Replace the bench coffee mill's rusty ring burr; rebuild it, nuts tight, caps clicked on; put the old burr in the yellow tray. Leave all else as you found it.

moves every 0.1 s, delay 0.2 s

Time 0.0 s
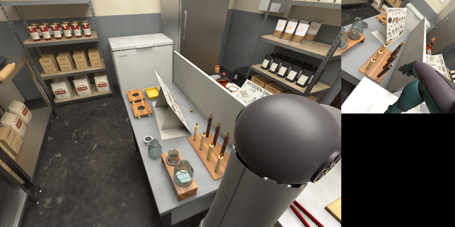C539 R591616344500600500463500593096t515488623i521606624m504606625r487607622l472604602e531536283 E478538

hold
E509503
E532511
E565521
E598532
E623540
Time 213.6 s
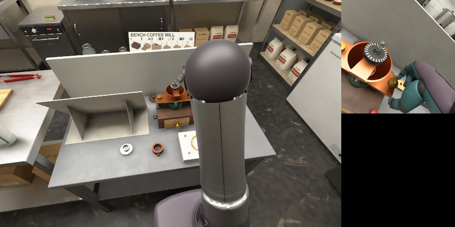C550 R526642399500600500485500599032t515514624i515579625m507544574r490541566l479540559e517540302 E491550

R500498503500483500500
R500498502501480501500
R501499500501479501500
R501499500500479501500e512504511
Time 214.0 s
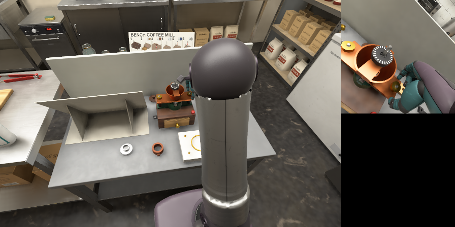C550 R524641401501600500467500594032t515514624i515579625m507544574r490541566l479540559e521540304 E491550

R501499499500479500500
R500499499500479500500
R500500499500479500500
R501499499500479500500
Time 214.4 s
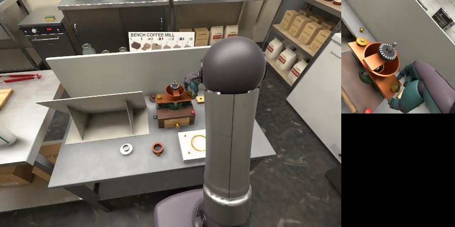C550 R524641401501600500445500583032t515514624i515579625m507544574r490541566l479540559e525541307 E491550

R501499499500480501500
R501499499500483501500
R501499499500487501500
hold
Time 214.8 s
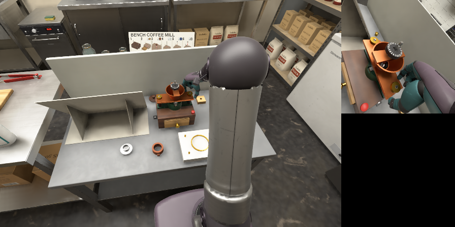C550 R524641401500600500428500570032t515514624i515579625m507544574r490541566l479540559e528543310 E491550

R501500499500497500500
hold
hold
R500499500t500506500i500495500
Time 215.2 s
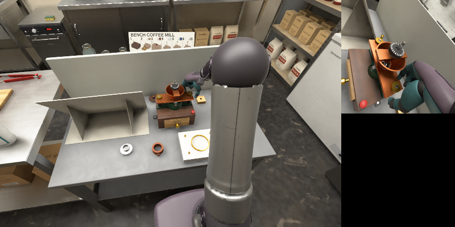C550 R524641401500600500422500563032t515514624i515579625m507544574r490541566l479540559e530544312 E491550

R500498501
Ri500495500
Rt500504500i500496500
R500499499t500503500i500496500
Rt500503500i500496500
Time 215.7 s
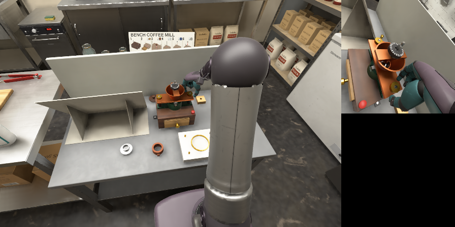C550 R524641401500600500423500563023t515520624i515574625m507544574r490541566l479540559e530544312 E491550

Rt500504500i500496500
Rt500504500i500496500
Rt500504500i500496500
R501499499500501500500t500504500i500496500
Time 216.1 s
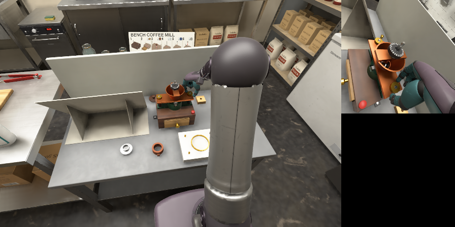C550 R524641401500600500423500563018t515524624i515570625m507544574r490541566l479540559e529544312 E491550

R501499499500508500500t500504500i500496500
R500499499500516500500t500504500i500495500
R500499499500522500500t500505499i501495499
R500500499500524500500t502517495i503484495m500500498r500500497l500500498
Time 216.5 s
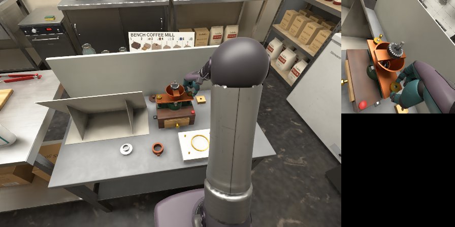C550 R524641401500600500426500567013t515527625i515566626m507544574r490541566l479540559e529544312 E491550

R500500499500525500500t504528489i505474489m500500497
R500500499500525500500t505531487i505471487r500500497l501500497
R500499499500525500500t506531487i502470486m500500497r500500497
R499499499500525500500m500500497r500500497l501501498
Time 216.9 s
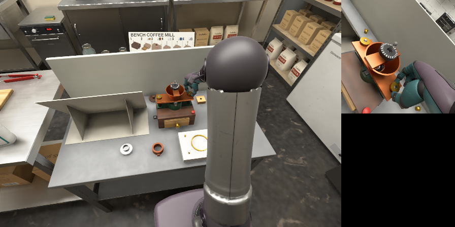C550 R524641401500600500451500587009t513530624i522563625m507544571r490540564l479540557e525541306 E491550

R501499500500525499500t511531488m500500497r500500497l500500498e476498490
R502499500501525499500i504471487m500500497r500500497l500500498
R502499500501526499500t515531487m500500497l500500498
R502499499500526500500t516532487i503472487m500500497r500501497l500501498
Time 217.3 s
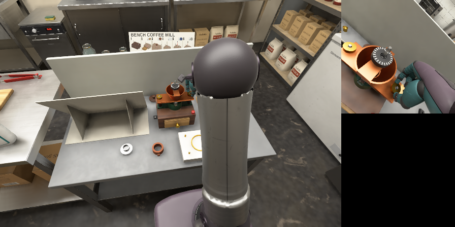C550 R524641401500600499477501597009t507530623i517563625m507544568r490540560l479540555e518540303 E491550

R502499499500526500500
R502499499500526500500t517532487m500500497r500501498l500501498
R502499499500526500500
R502499499500526499500t519532487i501472487m500501498r500501498e444524497
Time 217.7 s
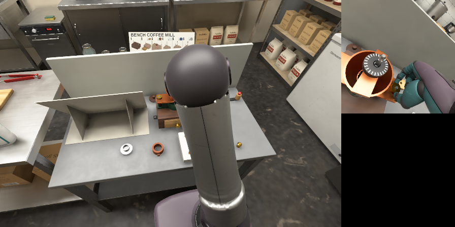C550 R524641401500600500506500600008t507530623i520562625m507544565r490541558l478541552e507542301 E491550

R502499499500526499500
R501499499500527499500t521532486r499501499l500501499
R502499499500527500500
R496499500500524500500i504475489r500501500
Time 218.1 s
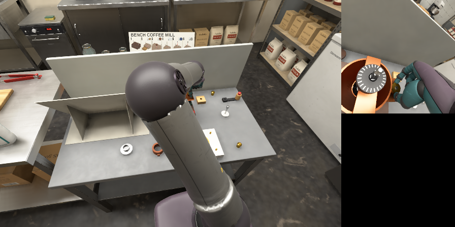C550 R525641401500600500536500593008t511531624i517561625m507545563r490542556l478541551e490550300 E491550

R495499501500517500500
R492498503t505528488i505476488r500501500
R492498504501503501500
hold
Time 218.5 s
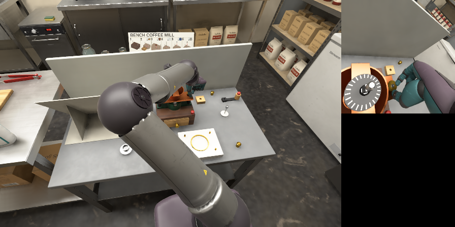C550 R526641400501600499555500584004t514533623i516558624m507545563r490543556l478542551e479558300 E491550

Rt509524490i505473487
Rt507513495i504479490
R499500500500500500500
Ri504479489
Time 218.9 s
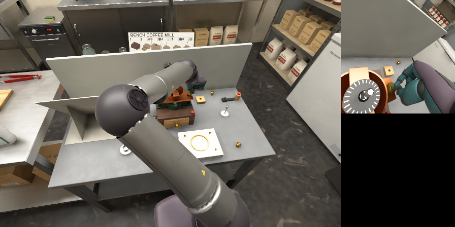C550 R526640401501600500557499582000t510548618i517554622m507545563r490543556l478542551e477560300 E491550

hold
R498500499t508513494
hold
R501499499500500500500
hold
Rt507512493
